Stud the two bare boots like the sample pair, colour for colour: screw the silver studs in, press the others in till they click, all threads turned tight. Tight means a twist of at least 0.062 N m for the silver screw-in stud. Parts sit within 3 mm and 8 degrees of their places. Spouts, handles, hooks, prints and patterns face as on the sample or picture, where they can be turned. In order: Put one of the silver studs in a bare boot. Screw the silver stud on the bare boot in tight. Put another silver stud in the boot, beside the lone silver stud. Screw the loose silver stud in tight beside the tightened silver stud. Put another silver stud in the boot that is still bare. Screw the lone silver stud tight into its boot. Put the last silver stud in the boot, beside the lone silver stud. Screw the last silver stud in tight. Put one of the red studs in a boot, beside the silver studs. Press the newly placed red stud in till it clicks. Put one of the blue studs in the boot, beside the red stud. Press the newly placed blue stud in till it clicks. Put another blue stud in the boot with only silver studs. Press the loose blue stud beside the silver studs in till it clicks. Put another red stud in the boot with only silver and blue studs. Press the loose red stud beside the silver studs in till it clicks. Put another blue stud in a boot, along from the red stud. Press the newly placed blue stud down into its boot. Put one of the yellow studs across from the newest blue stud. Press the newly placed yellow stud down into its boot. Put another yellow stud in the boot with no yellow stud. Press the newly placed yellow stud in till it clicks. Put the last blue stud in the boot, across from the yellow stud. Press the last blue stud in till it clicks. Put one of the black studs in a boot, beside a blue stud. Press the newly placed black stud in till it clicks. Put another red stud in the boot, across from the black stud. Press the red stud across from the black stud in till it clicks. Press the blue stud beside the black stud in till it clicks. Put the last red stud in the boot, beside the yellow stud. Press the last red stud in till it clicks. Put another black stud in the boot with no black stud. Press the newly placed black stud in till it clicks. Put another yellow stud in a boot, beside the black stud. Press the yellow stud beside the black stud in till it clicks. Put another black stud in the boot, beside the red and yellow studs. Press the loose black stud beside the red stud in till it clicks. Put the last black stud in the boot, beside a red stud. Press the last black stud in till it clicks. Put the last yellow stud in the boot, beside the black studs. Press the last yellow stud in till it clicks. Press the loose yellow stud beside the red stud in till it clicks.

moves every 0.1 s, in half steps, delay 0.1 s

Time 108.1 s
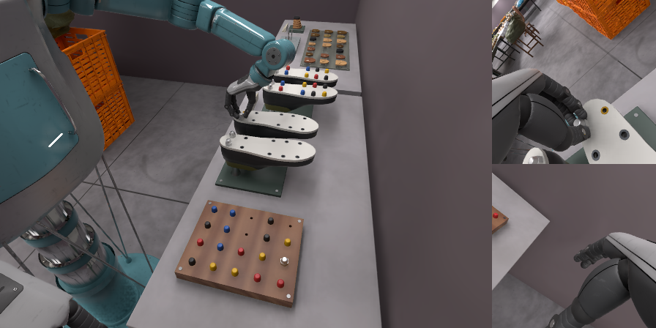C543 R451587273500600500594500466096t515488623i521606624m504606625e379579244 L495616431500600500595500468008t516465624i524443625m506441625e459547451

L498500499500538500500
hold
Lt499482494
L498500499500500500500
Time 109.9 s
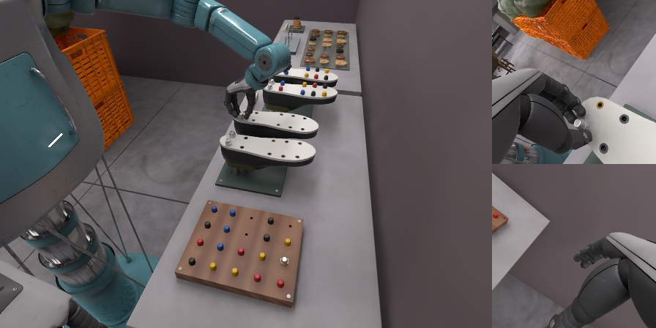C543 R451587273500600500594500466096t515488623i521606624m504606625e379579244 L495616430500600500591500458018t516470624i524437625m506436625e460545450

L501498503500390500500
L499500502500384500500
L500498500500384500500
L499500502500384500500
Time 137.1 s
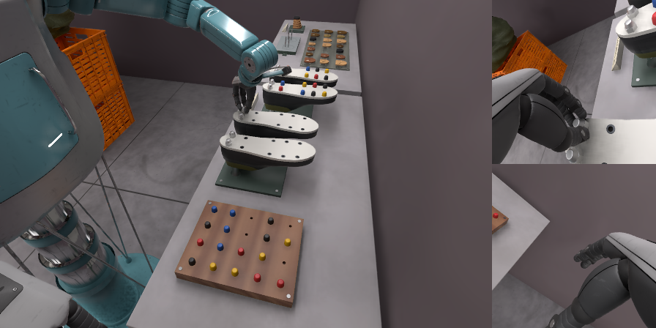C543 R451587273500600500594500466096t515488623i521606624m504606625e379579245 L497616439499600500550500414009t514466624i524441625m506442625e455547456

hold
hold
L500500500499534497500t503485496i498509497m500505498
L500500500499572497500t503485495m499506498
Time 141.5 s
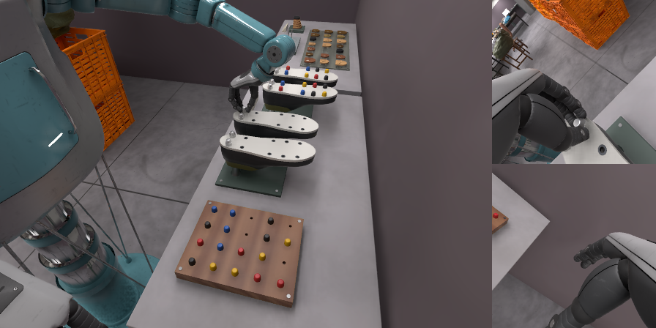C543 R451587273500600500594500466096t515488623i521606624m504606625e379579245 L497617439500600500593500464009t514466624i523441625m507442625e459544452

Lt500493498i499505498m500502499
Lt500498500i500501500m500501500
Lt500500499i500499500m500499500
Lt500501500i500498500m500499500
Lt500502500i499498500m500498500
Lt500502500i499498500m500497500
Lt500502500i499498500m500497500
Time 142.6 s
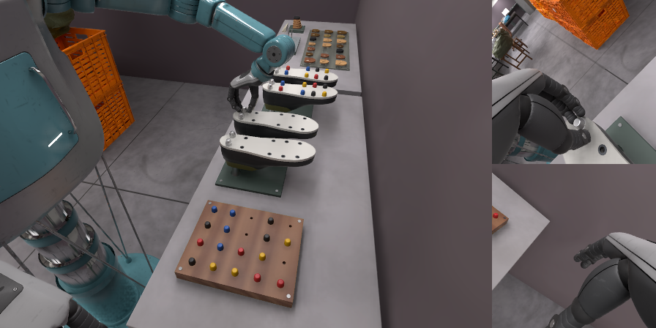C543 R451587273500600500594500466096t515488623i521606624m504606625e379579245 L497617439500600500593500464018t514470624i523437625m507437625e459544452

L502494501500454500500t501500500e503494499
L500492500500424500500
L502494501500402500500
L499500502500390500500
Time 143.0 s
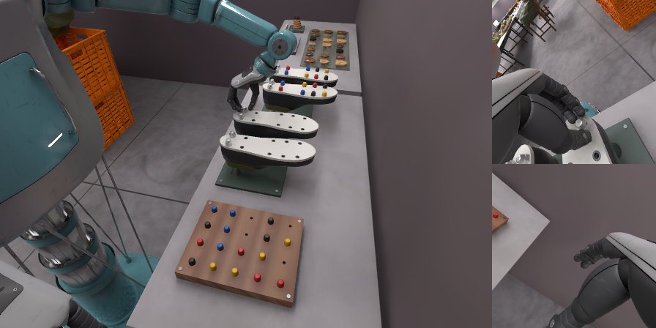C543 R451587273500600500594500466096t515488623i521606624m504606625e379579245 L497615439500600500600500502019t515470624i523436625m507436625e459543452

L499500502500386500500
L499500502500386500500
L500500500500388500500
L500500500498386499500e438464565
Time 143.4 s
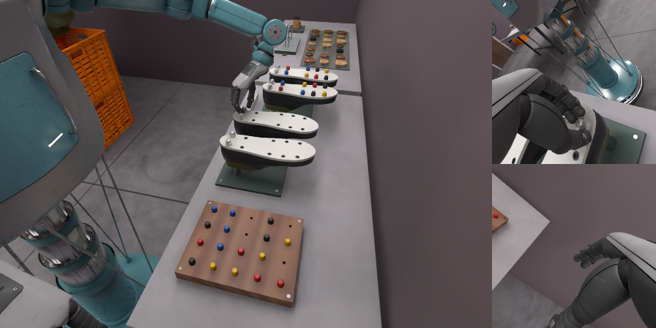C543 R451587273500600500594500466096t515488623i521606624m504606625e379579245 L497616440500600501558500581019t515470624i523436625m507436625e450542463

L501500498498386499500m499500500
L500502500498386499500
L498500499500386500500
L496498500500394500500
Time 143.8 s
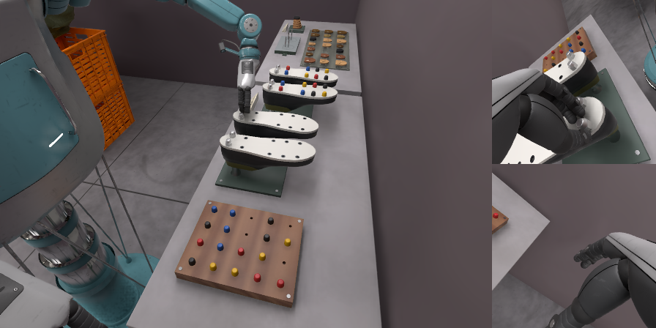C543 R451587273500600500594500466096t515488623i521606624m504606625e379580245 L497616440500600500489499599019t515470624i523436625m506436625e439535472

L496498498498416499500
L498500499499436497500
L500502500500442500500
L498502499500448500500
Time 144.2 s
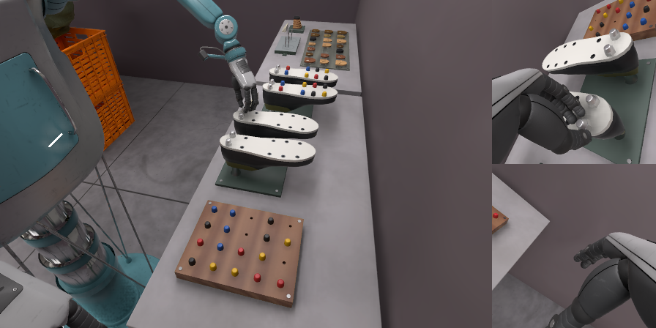C543 R451587273500600500594500466096t515488623i521606624m504606625e379579244 L497615440500600501436499577019t515470624i523436625m506436625e430525477

L498500499500458500500
L501500498498468499500
L501500498498472499500
L498500499500472500500
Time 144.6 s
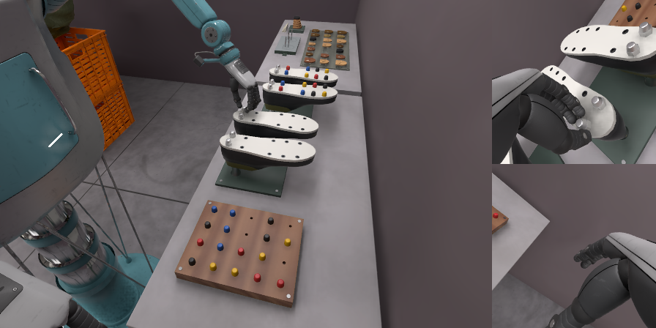C543 R451587273500600500594500466096t515488623i521606624m504606625e379579245 L497616440500600500417500555019t515470624i523436625m506436625e429521477

L498500499500472500500
L500498500500470500500
L502500501500470500500
L502500501500464500500
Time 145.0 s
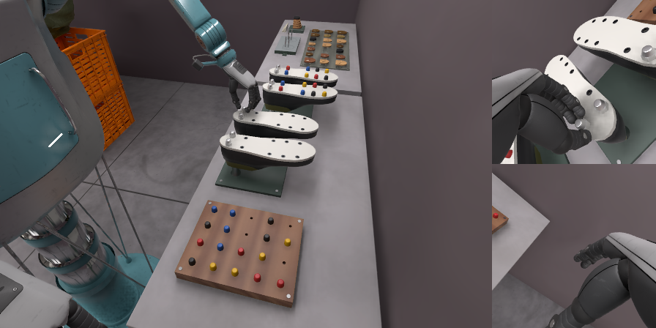C543 R451587273500600500594500466096t515488623i521606624m504606625e379579245 L496615440500600500406500535019t515470624i523436625m506436625e428521478

Re499500502 L501500498500446500500e494520503
L501500498500428500500
L504498497501414498500
L502500501500400500500
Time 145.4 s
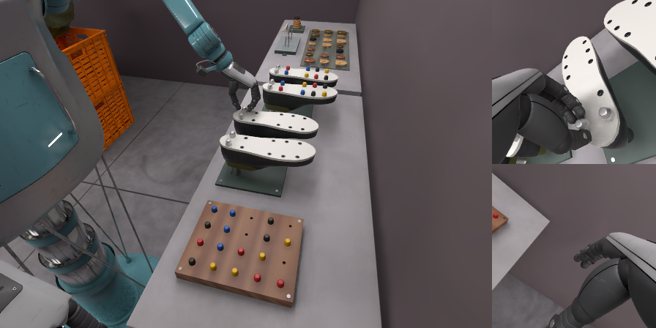C543 R451587273500600500594500466096t515488623i521606624m504606625e379579245 L496616439499600500400499496019t515470624i523436625m506436625e427524478

L503500499500390500500
L500500500500384500500
L500500500500384500500
L500500500500384500500e569544448
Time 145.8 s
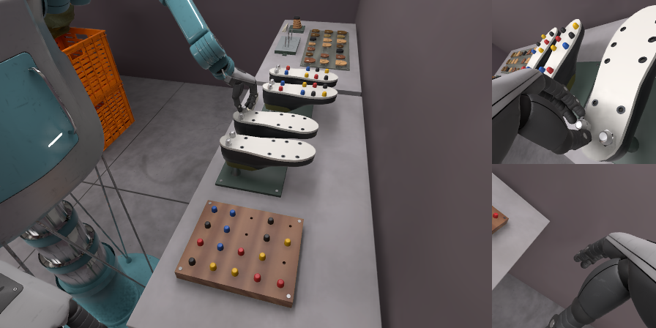C543 R451587273500600500594500466096t515488623i521606624m504606625e379580245 L497615440501600499441500419019t515470624i523436625m506436625e441535471

L498502499501384503500
L499500497501386503500
L498504499501390503500
L498506499499402502500e536522458
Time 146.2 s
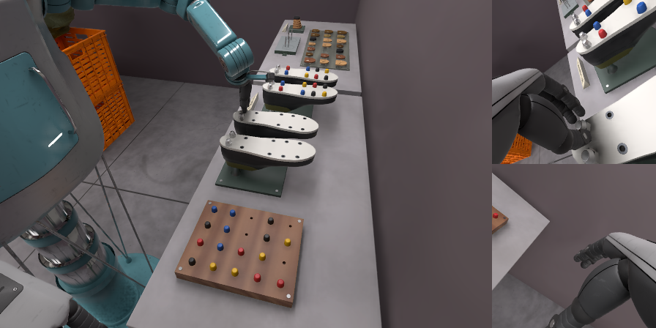C543 R451587273500600500594500466096t515488623i521606624m504606625e379579245 L497615439500600500509500400019t515470624i523436625m506436625e450541463

L498506499500426500500
L501504498500462500500
L500502500
hold
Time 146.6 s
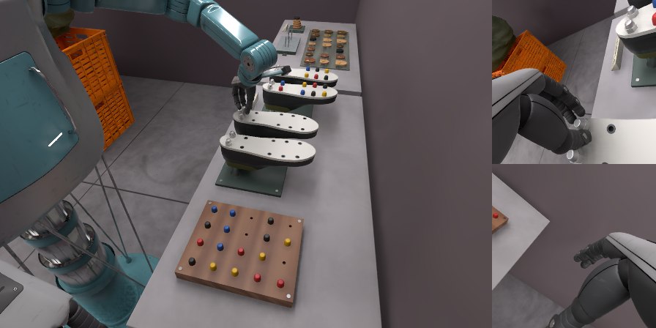C543 R451587273500600500594500466096t515488623i521606624m504606625e379579245 L497616439500600500551500414019t515470624i523436625m506436625e456544456

hold
Lt500495500i501505500m500505500
hold
Lt500495500i500506500m500505500
Lt500501500i500506500m500505500
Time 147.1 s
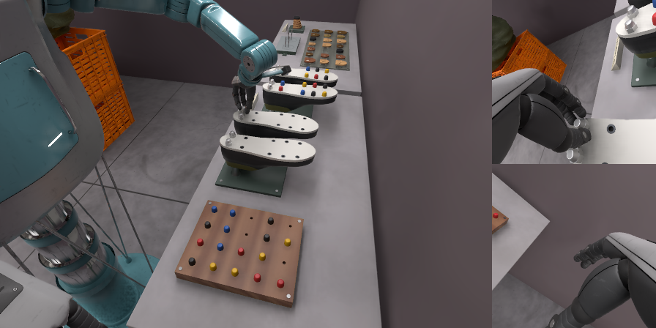C543 R451587273500600500594500466096t515488623i521606624m504606625e379579245 L497616439500600500550500414013t515468625i524440626m506440626e456544456

Lt500496499i499502499m500502499
Lt501488496i499504498m500504497
Lt502480493i498506497m500507496
Lt502478493i498509497m500509496
L500500500500516500500t502480493
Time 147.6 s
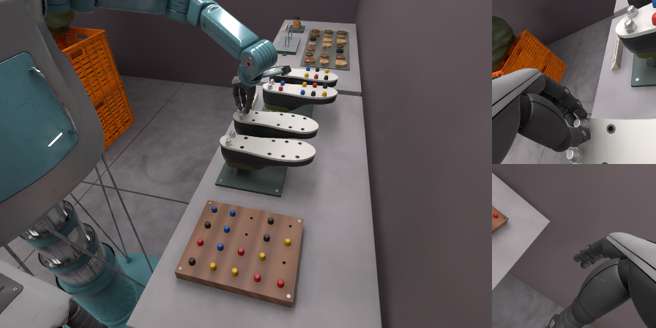C543 R451587273500600500594500466096t515488623i521606624m504606625e379579245 L497616439500600500550500413010t515466624i524442625m506441625e456544456

L499500502500548500500m499509496
L499500502500580500500i498510496
L499500502500600500500t501483494i499508497m499509496
L499500502500610500500t502481493i498509496
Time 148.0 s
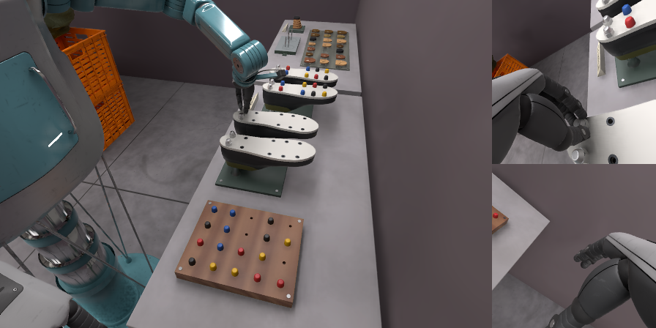C543 R451587273500600500594500466096t515488623i521606624m504606625e379579245 L497616439500600500521500402009t515466624i524442625m506441625e453542460

L499500502500614500500
L499500502501614498500i498508497
L499500502501614498500
L501500503500614500500
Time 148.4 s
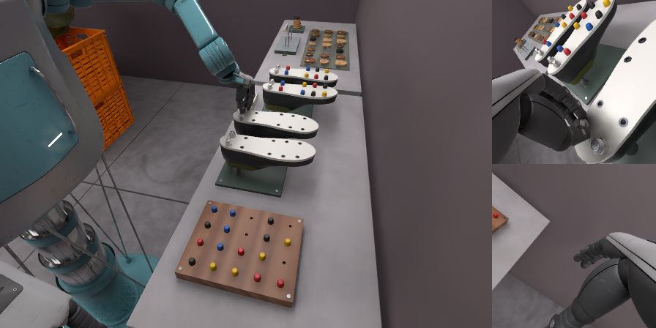C543 R451587273500600500594500466096t515488623i521606624m504606625e379579245 L497616439500600500444500417009t515466624i523442625m506441625e442536470

L501500503500614500500
L501500503500608500500
L501500503498594499500
L501500503497582501500
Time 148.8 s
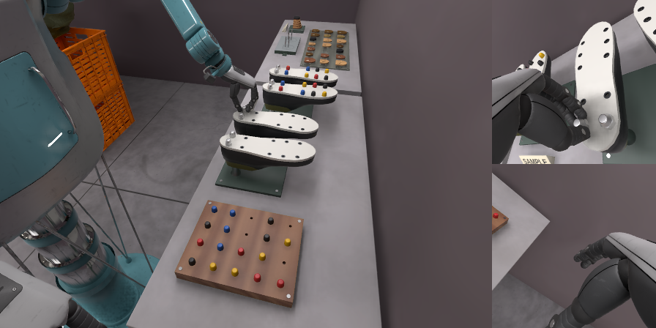C543 R451587273500600500594500466096t515488623i521606624m504606625e379579245 L497616439499600501401500484009t515465624i524442625m506441625e430526477

L501500503500568500500
L501500503498550499500
L501500503498536499500
L502500501500532500500t500484495i499508497
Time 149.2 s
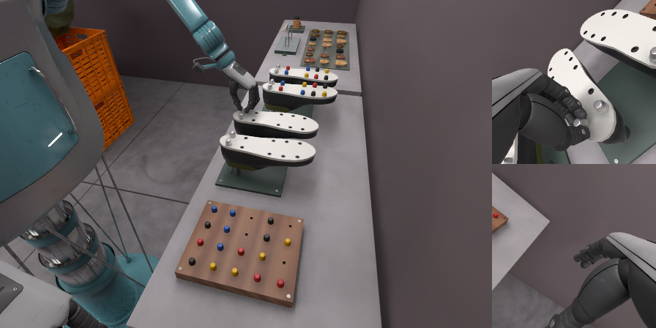C543 R451587273500600500594500466096t515488623i521606624m504606625e379579245 L496616439499600500406499533009t515465624i524442625m506441625e427522478

L502500501501530498500t500488496i499506498m500507497
L501500503501530498500
L501500503500530500500t500485495i498507498m499508497
L502502501500532500500t501483494i498508497m499509496
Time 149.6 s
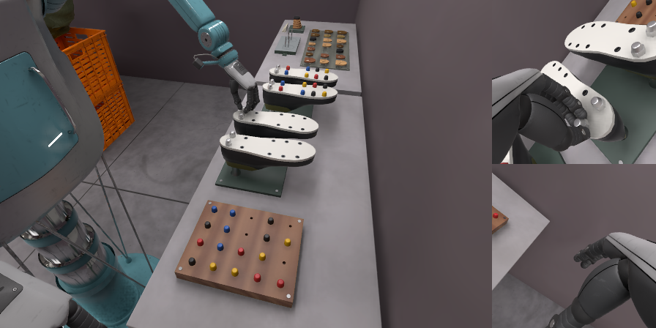C543 R451587273500600500594500466096t515488623i521606624m504606625e379579245 L497616440500600500415500553010t515466624i524442625m507441625e428521477

L502502501500540500500t501481493i498509496m499510495
L502500501500550500500
L502500501500556500500
L502500501500560500500m500509496
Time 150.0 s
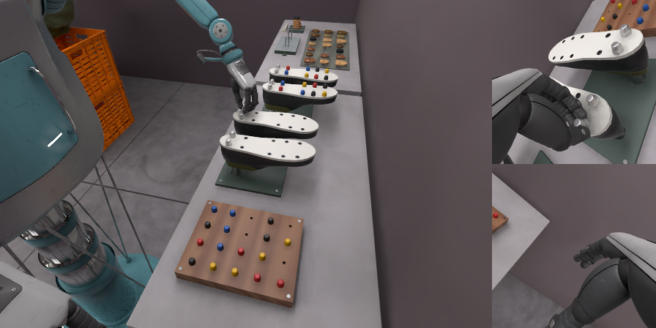C543 R451587273500600500594500466096t515488623i521606624m504606625e379579245 L497616440500600500433500575009t515466624i524442625m506441625e430524477

L503500499500576500500
L503500499500598500500
L503500499500612500500
L501502498500616500500e569554446
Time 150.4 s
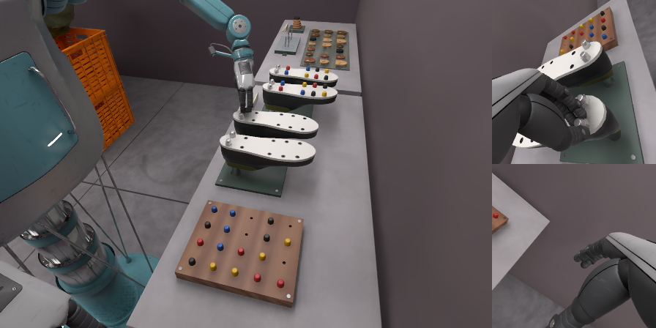C543 R451587273500600500594500466096t515488623i521606624m504606625e379579245 L497616440500600500482500598009t515466624i524442625m507441625e436532474

L501500498502616501500
L501500498502616501500
L500502500502616501500
L498502499502616501500e554512441
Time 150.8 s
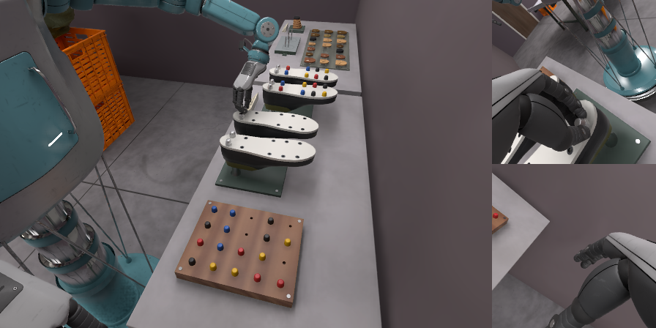C543 R451587273500600500594500466096t515488623i521606624m504606625e379579245 L497616440501600499560500580009t516466624i524442625m506442625e450542462

L498500499504616502500
L501500498504616500500
L500500500504608500500
L498500499502594501500
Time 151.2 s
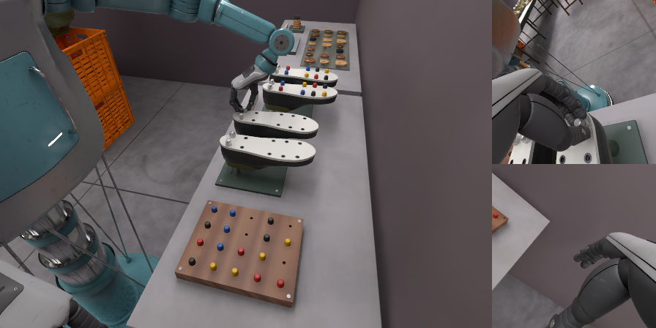C543 R451587273500600500594500466096t515488623i521606624m504606625e379579245 L497616439501600499600499500009t516466624i524442625m507441625e459543452

L498500499502562501500t499482493i499508497
hold
hold
Lt499484495i498507498m499508496
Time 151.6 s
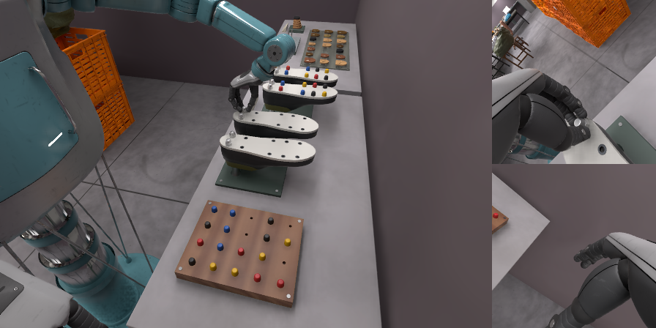C543 R451587273500600500594500466096t515488623i521606624m504606625e379579245 L497616439500600499594499465009t515466624i525442625m507442625e460543452

Lt500493498i499503499m500503498
Lt500501500i500499500m500499500
hold
Lt500501500i500498500m500498500
Lt500501500i500497500m500498500
Lt500502500i500497500m500497500
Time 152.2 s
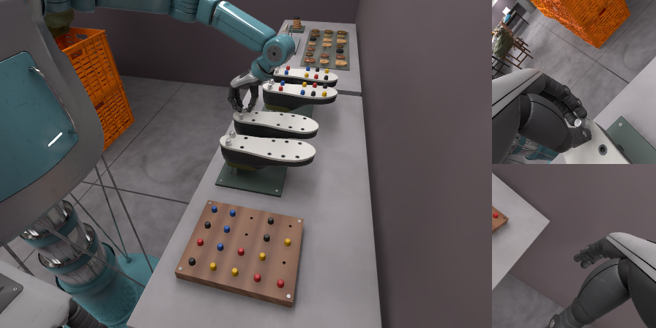C543 R451587273500600500594500466096t515488623i521606624m504606625e379579245 L497616439500600499594500465013t516468624i525441625m507440625e460543452

hold
Lt500502499
L502498501500474500500t500501500m500499500
L502494501500438500500t499500500i500499500m500499500e502496501
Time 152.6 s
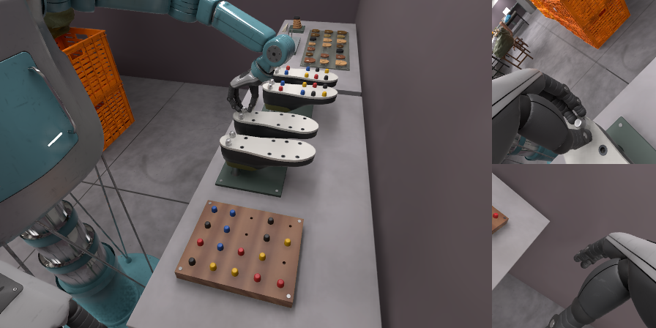C543 R451587273500600500594500466096t515488623i521606624m504606625e379579245 L497616439500600500594500466018t516471624i525438625m507437625e460543452

L499494502500410500500i499499500
L501496503500394500500t500499500
L499500502500388500500
L499500502500386500500
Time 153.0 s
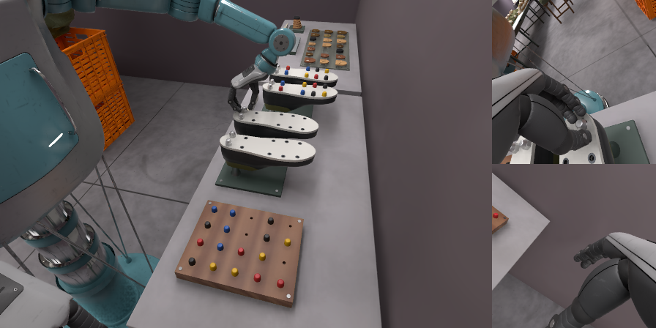C543 R451587273500600500594500466096t515488623i521606624m504606625e379580245 L497616439500600500595500532019t515470624i524437625m507436625e457543455

L500500500500386500500i500499500
L500500500500386500500
L500500500498386499500
L501502498498386499500
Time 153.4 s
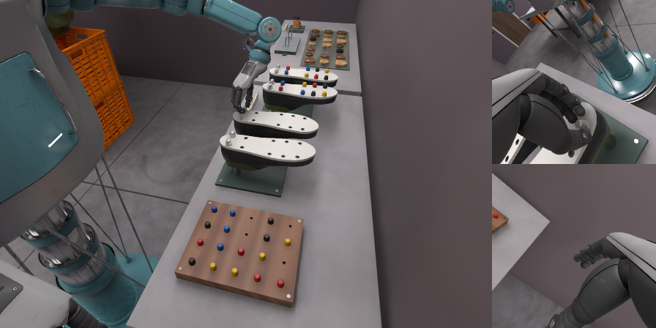C543 R451587273500600500594500466096t515488623i521606624m504606625e379580245 L497615440500600501549499587019t515470624i524436625m507436625e448541464

L500500500500386500500
L497500501500388500500
L496500500498406499500
L498500499498428499500
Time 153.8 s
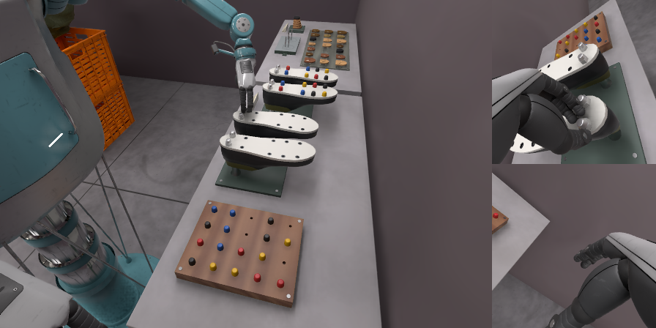C543 R451587273500600500594500466096t515488623i521606624m504606625e379580245 L497616440499600501469499595019t515470624i524436625m507436625e434530475

L498502499500442500500
L498502499500446500500
L499500497501452498500
L499498497500462500500
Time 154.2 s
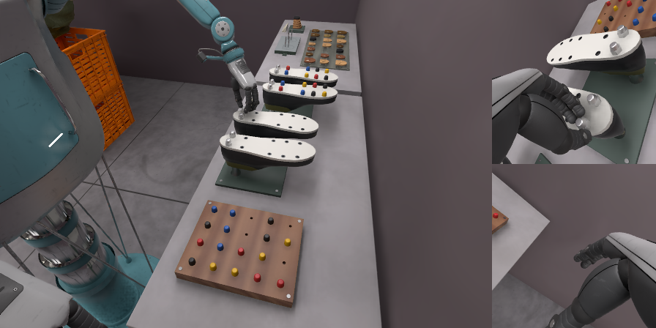C543 R451587273500600500594500466096t515488623i521606624m504606625e379580245 L497616440500600501426499567019t515470624i524436625m507436625e429522477

L499498497498470499500e497492501
L500500500498470499500
L500500500500470500500
L500500500499470502500
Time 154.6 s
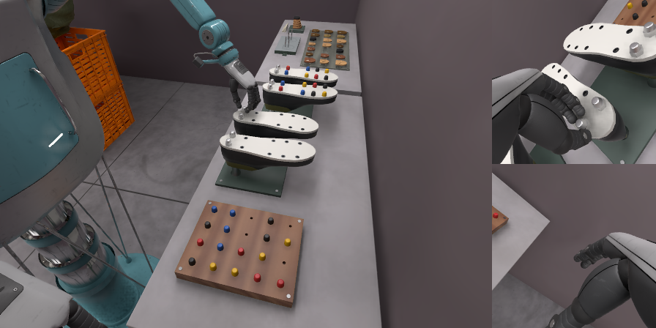C543 R451587273500600500594500466096t515488623i521606624m504606625e379580245 L497616440500600500414500551019t515470624i524436625m507436625e428520477

L503500499500470500500
L500500500500468500500e490512506
L500500500500452500500
L501500498500432500500
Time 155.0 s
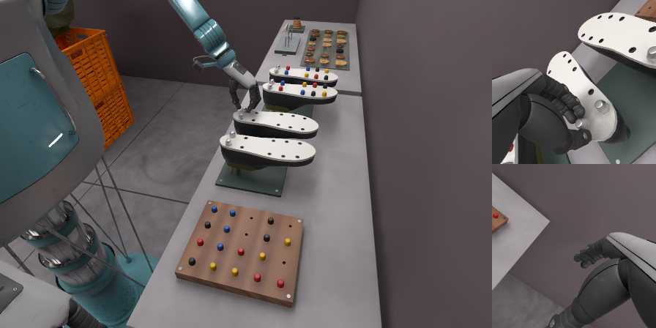C543 R451587273500600500594500466096t515488623i521606624m504606625e380580245 L496616440499600500405499531019t515470624i524436625m507436625e427522478

L503500499501418498500
L502500501501402498500
L502500501500392500500
L500500500500386500500e566544465
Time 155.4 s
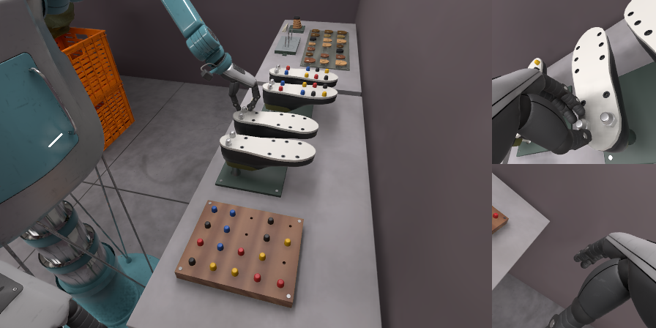C543 R451587273500600500594500466096t515488623i521606624m504606625e379580245 L497616439500600500403500474019t515470624i524436625m507436625e430526477

L500500500500384500500
L503498499502384501500
L498502499501386503500
L498502499501386503500
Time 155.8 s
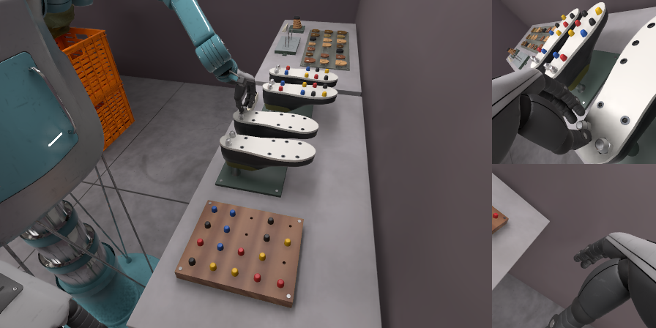C543 R451587273500600500594500466096t515488623i521606624m504606625e379579245 L497615440501600500453500412019t515470624i524436625m507436625e444535469

L498502499499388502500
L498504499499398502500
L498506499502416501500e530516464
L500506500502450501500
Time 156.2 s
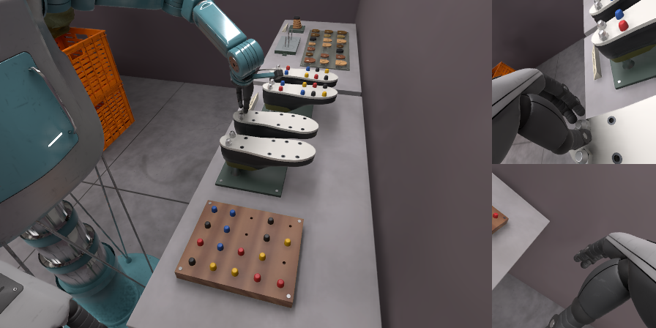C543 R451587273500600500594500466096t515488623i521606624m504606625e379579245 L497616439500600500537500407019t515470624i524436625m507436625e455543457

hold
hold
Li500499500
Lt500496500i500504500m500505500
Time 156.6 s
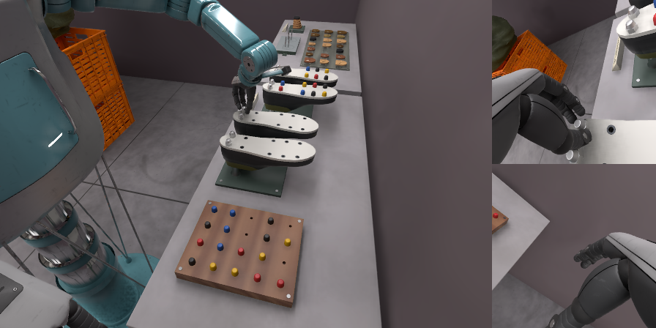C543 R451587273500600500594500466096t515488623i521606624m504606625e379580245 L497616439500600500551500414019t515470624i524436625m507436625e456543456

Li500504500
Lt500496500m500505500
Lt500501500i500504500m499500500
hold
Li500504501
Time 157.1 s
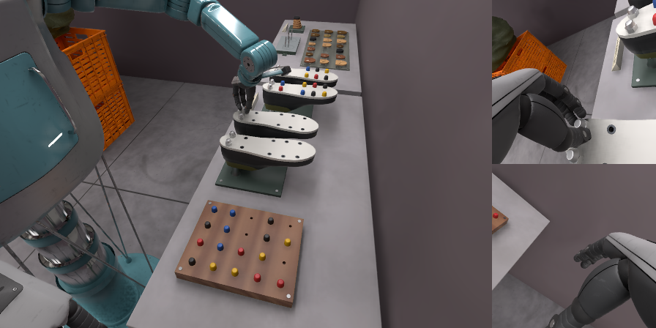C543 R451587273500600500594500466096t515488623i521606624m504606625e379580245 L497616440500600500550500414013t515468625i524441625m506440626e456543456

Lt500498500i499500500m500502500
Lt500492498i499502498m500504498
Lt501490497i499503498m500505498
Lt501489497i499504499m500505498
